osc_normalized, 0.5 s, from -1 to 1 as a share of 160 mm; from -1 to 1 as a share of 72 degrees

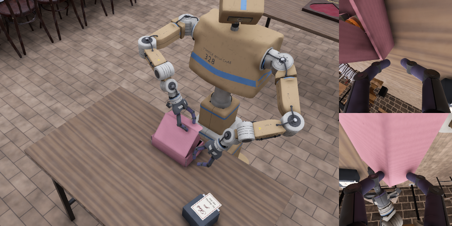R 394 43 177, -7 55 -83, -100 -1 8, 43, tips 0 -30 146, 0 29 146. L 485 166 84, 35 -47 -81, 15 88 -44, 20, tips 0 18 146, 0 -18 146. Base. Camera 1274 591 1282, -56 -43 -71, -64 77 3

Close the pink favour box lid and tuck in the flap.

[-0.022, -0.004, -0.065, -0.002, -0.114, 0.001, 0.35, 0.000, 0.000, 0.000, 0.000, -0.004, 0.008, 0.253, -0.282, -0.136, -0.018, 0.167, -0.024, 0.68, 0.000, 0.000, 0.000, 0.000, 0.000, 0.000, 0.000, 0.000, 0.000]
